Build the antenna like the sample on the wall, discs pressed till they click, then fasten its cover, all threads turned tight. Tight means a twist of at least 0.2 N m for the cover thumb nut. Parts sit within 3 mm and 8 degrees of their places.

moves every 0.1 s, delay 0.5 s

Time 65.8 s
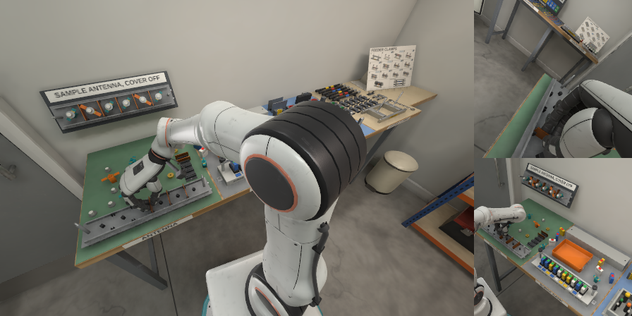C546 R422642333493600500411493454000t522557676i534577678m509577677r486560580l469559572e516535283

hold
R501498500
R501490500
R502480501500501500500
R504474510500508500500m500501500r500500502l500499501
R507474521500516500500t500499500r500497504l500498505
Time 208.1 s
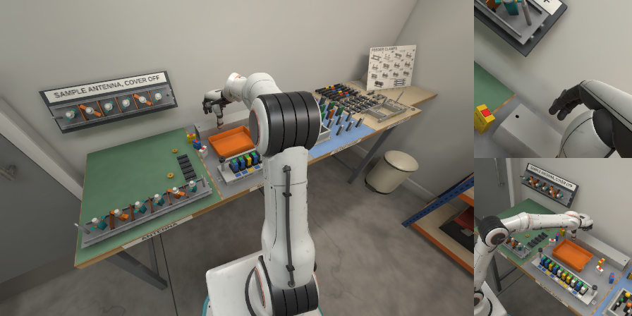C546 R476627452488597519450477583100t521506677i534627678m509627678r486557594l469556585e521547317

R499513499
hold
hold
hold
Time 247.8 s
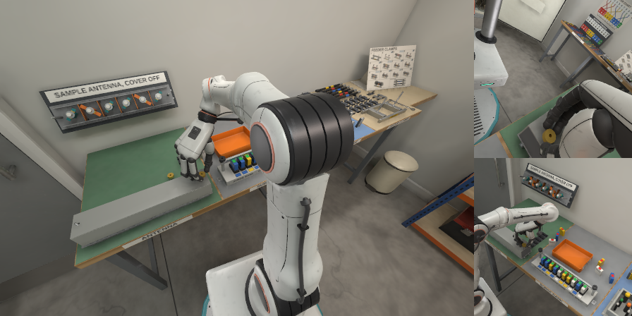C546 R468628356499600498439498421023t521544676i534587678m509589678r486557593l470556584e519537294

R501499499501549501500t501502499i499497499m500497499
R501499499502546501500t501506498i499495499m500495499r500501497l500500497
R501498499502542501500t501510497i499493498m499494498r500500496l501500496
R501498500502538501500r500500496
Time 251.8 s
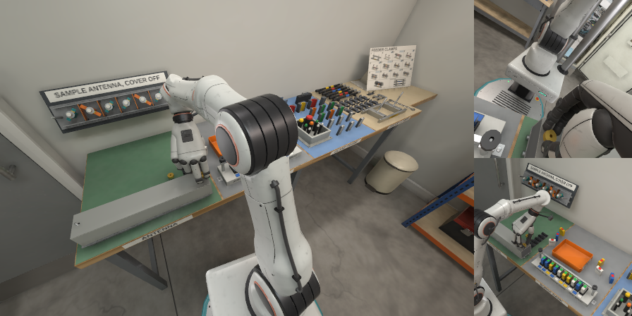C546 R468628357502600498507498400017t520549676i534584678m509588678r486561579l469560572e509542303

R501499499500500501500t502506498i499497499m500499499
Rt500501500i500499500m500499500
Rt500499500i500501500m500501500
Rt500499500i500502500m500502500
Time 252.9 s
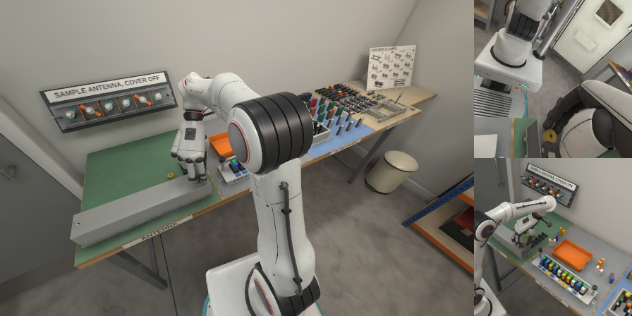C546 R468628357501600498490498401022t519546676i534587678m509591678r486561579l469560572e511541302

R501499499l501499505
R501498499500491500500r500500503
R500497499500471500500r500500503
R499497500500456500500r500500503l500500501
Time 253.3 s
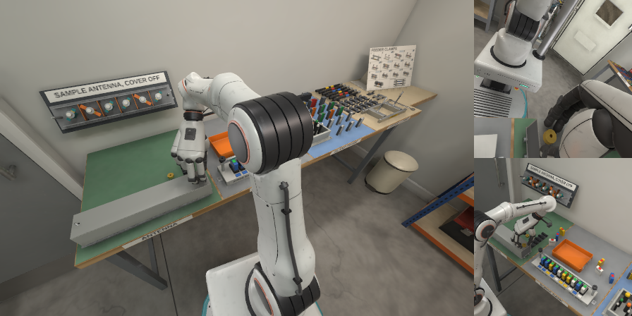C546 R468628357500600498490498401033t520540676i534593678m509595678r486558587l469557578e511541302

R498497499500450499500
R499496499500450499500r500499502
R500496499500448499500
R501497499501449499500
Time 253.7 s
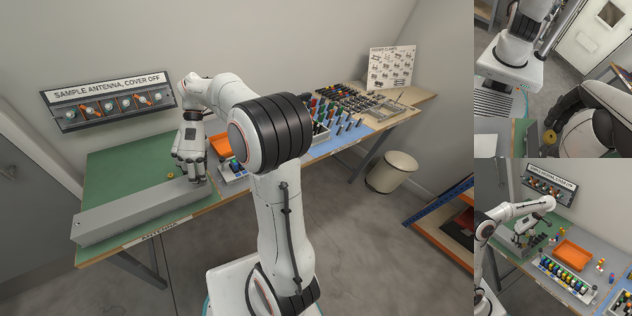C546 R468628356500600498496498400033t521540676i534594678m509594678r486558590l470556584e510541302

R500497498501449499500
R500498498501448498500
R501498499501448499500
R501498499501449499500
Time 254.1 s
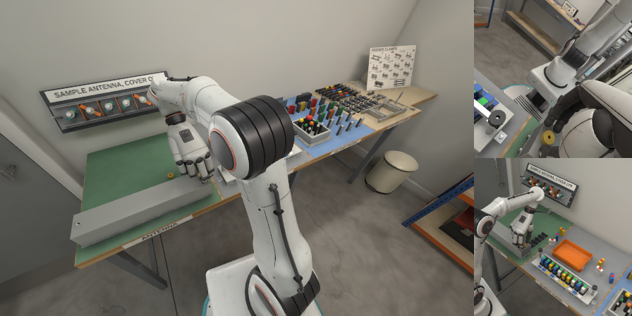C546 R467626357500600499570499429033t521540676i534594678m509594678r486557594l469556585e504541297

R502498498501448500500
R502499498501449500500
R502499499501449500500
R501499499501449500500
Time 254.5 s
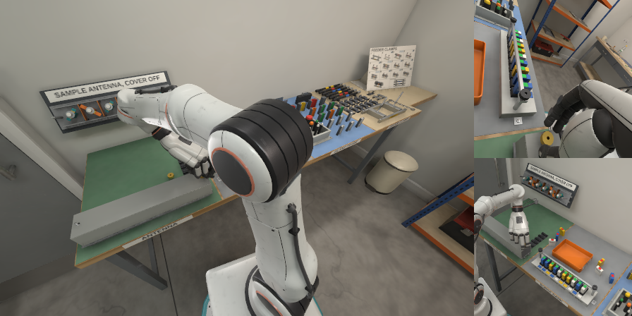C546 R467626356502600500600498500033t521540676i534594678m509594678r486557594l469556585e511536284

R502498499501450501500
R502498498501453501500
R502498499501461501500
R501499500501467502500
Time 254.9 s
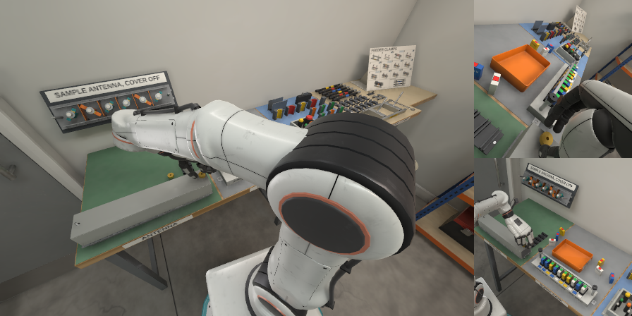C546 R467626356501600501577498563033t521540676i534594678m509594678r486557594l469556585e525534273

R502499500501472502500
R502498500501476501500
R501499500500478501500
R501499501500480501500
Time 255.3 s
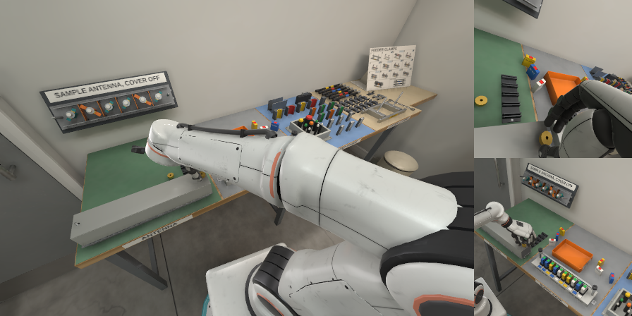C546 R467626356501600501506499600033t521540676i534594678m509594678r486557594l469556585e546537254

R502499501500481502500
R502499501500481501500
R501499501500481501500
R500499501500481501500
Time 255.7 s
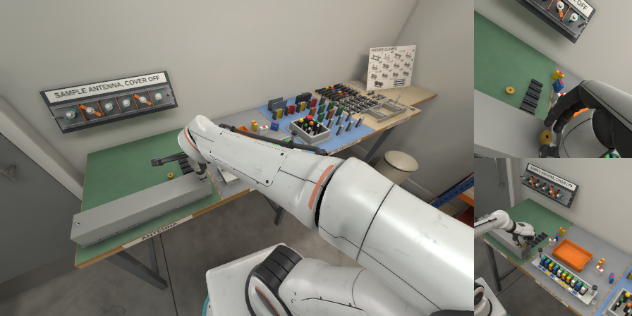C546 R468626356500600501469499595033t521540676i534594678m509594678r486557594l469556585e547539247

R501500501500480501500
R501500501500479501500
R501500501499477501500
R501499501499474501500
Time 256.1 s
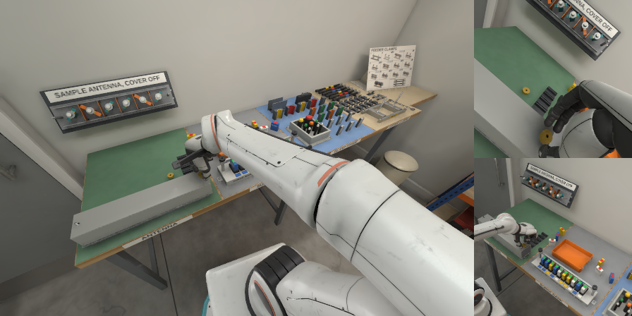C546 R468626356500600501441499581033t521540676i534594678m509594678r486557594l469556585e543539245

R501500501499471500500
R500501501499467500500
R500502501499463500500
R501503501499459500500
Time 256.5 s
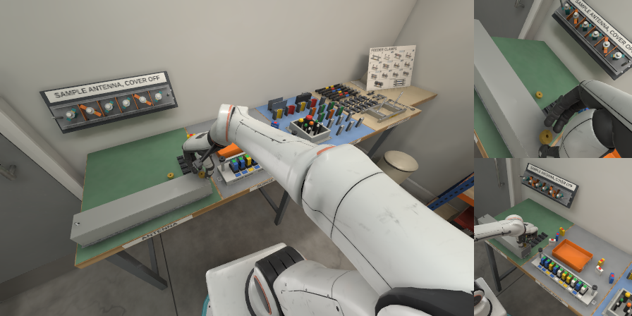C546 R468626356499600501417498555033t521540676i534594678m509594678r486557594l469556585e535537249

R501504501498455499500
R501504501498453499500
R500504501498453499500
R500504500498456499500
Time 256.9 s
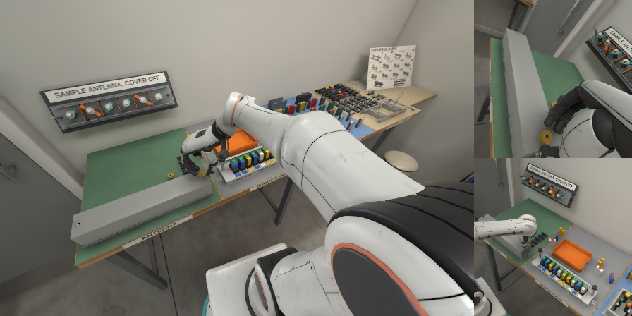C546 R468626356498600501401498511033t521540676i534594678m509594678r486557594l469556585e529534264

R500503500498473498500
R501501500498491498500
hold
hold
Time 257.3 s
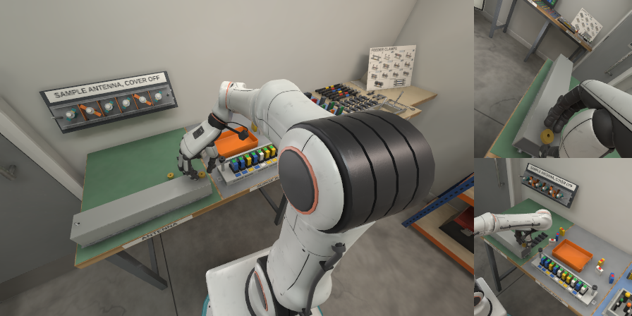C546 R468627357498600501412499453033t521540676i534594678m509594678r486557594l469556585e524534281

hold
hold
hold
R501500499
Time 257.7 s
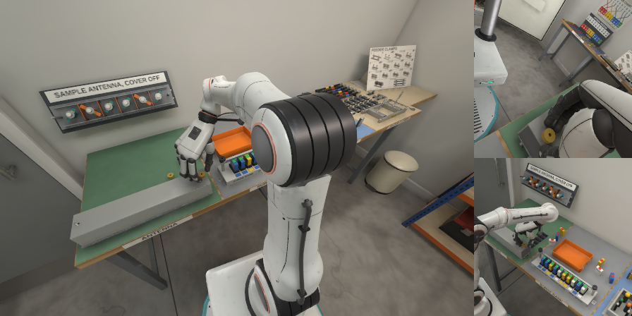C546 R468628357499600499439498420033t521540676i534594678m509594678r486557594l469556585e519537294

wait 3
Rt500504500i500494500m500495500
hold
Rt500504500i500494500m500495500
Rt500503500i500494500m500500499
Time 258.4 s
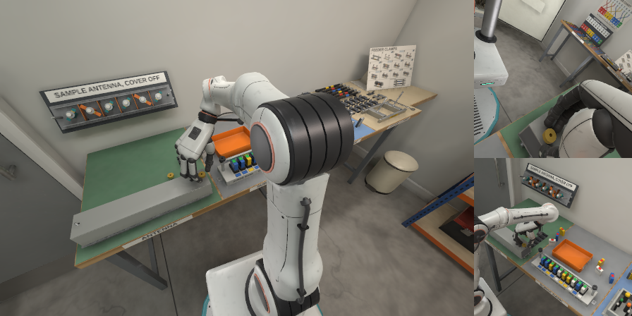C546 R468628357499600498439498421033t521540676i534594678m509594678r486557594l469556585e519537294

Rt500503500i500494500m500501500
R501500499501504500500t500503500i500499499
R502500499501521500500t500504500
R502499499500538501500t500504500
R502498499501547501500t500501499i499496499m500498499r500500499
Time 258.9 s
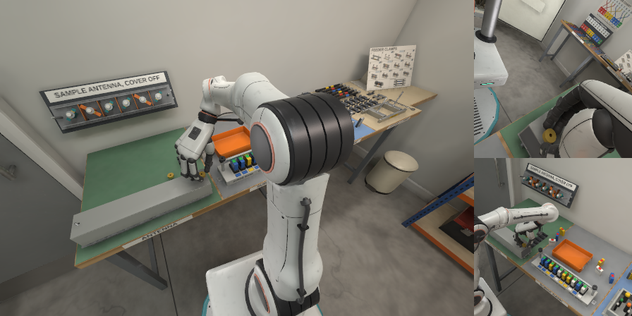C546 R468628356499600498439498421023t522544676i534587678m509589678r486557594l469556585e519537294

R501498499501549501500t501504498i499493499m500496498r500501497l501500497
R501498499502546501500t501508497i498491498m500495498r500500496l501501496
R501498499502542501500t501509498r500500496
R501498500502538501500r500500496l501501496
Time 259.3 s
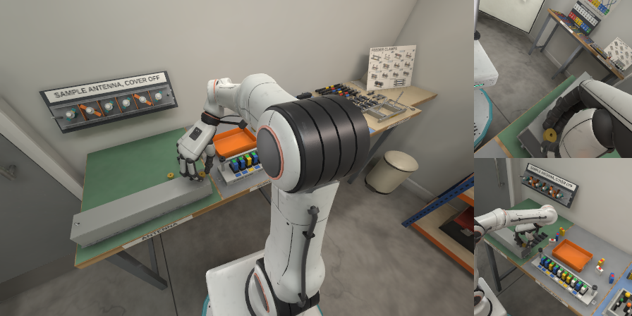C546 R468629356500600498418499443020t521548677i534586678m509591678r486557594l469556585e522535286

R501498500502534501500r500500496
R501498500502531500500r500501496l501501497
R501499500502528500500r500501496l500501497
R502499501502525500500
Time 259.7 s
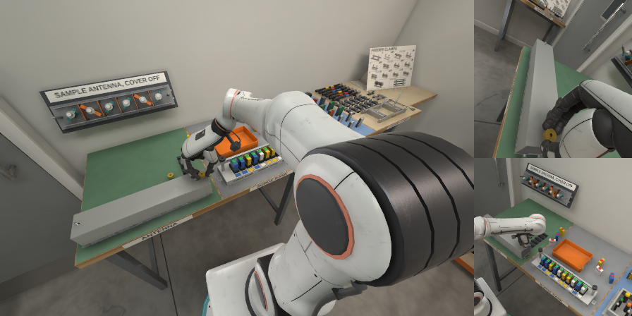C546 R468629356499600498400499510017t521549676i534585678m509588677r486557590l470557581e529534264

R502498501502522500500r499501496l500501497
R501499501502520500500
R501499501501519499500r499501497l500501497
R502498501501518499500
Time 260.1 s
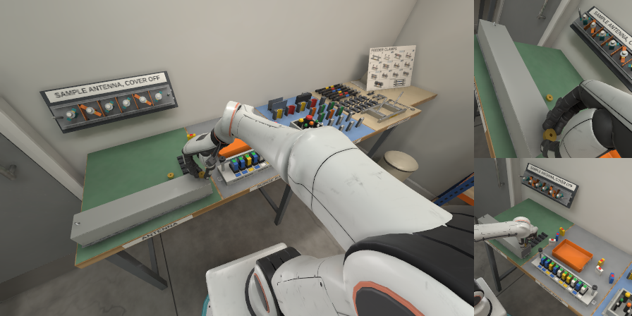C546 R468629356499600499416499555017t522549676i534585678m509588677r486558585l470558577e536537250

R502499501501519499500m500498500r500502498
R502499501501519499500
R502499501500519499500
R502499501500521499500
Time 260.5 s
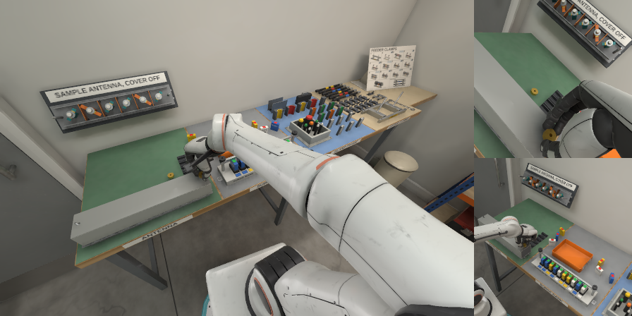C546 R468629356498600500438499578017t522549676i534585678m509588677r486558581l469559574e542539245

R502499501500523499500
R502499501500526499500
R502499502500529499500
R502499502500535499500
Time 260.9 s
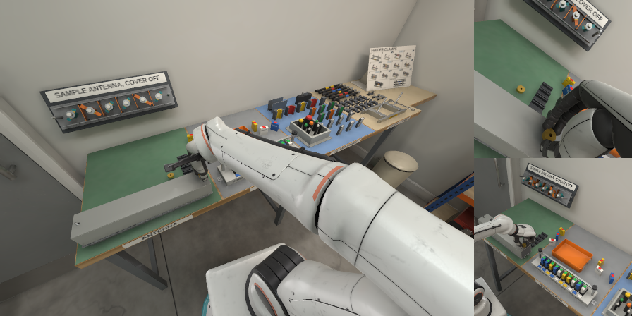C546 R468629356499600501459499591017t522549676i534585678m509588677r486560580l469559572e545539245

R502499502500543498500
R501499502500548498500t498509497m500500499r500501500
R502499502499551498500
R502499501499551499500
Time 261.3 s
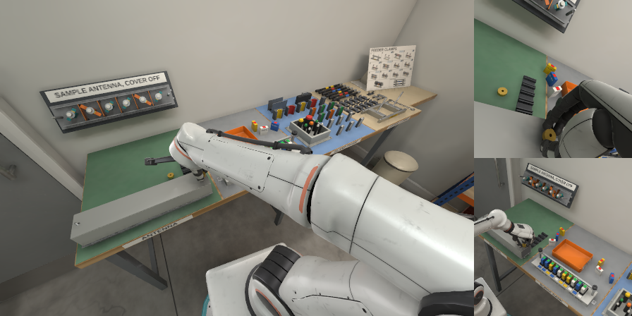C546 R467629355499600501496499600017t522548676i534585678m509588677r486560579l469559572e547538251

R502499501498553499500t500511497m500498500
R503499501498552499500
R503500500498552499500
R502500500498553499500t502511497i499496499m500499499
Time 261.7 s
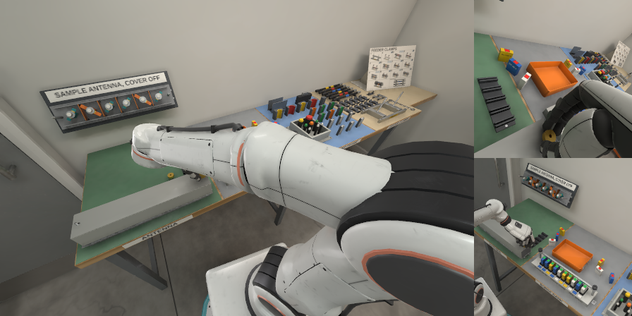C546 R467629356500600502565499576018t521546676i534583678m509587677r486561580l469559572e530534269

R502500500498552500500
R502500500498551500500
R502500499498552500500
R502500499499552501500
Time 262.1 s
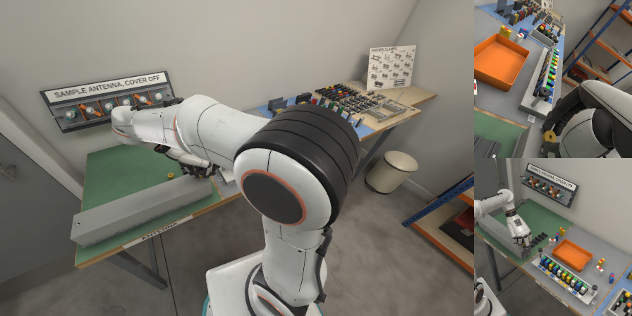C546 R467628356501600502599499516017t520546677i534583678m509586677r486561580l469559572e515535280

R503500499499552501500
R503499499499551502500
R502499500499549502500
R502499499499538502500
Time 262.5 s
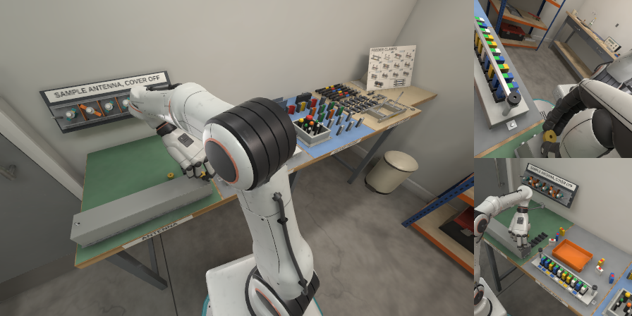C546 R467629357502600500581498442017t520547676i534583678m509587677r486561580l469559572e504541295

R502499499500519502500t504510497i499495498m500497499
R501499499
hold
Rt503507498
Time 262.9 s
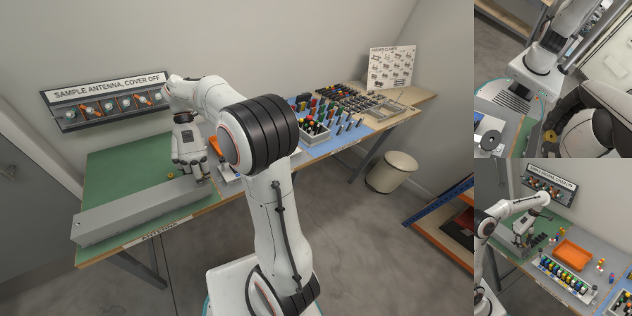C546 R468629356502600499516499401017t519547676i534583678m509588677r486561580l469559572e507542302

Rt502504499i499497499m500499500
Rt500501500i500499500m500499500
Rt500499500i500501500m500501500
Rt500499500i500502500m500502500
